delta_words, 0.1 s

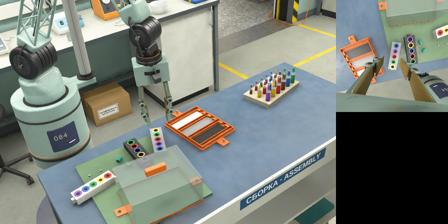R -110 785 1131, 2 100 1, -98 2 -18, 64. Base. Camera 930, -5 56 83, 100 9 0

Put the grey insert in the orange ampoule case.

R left 11 down 39 tipnear 1 cw 2 tipleft 1
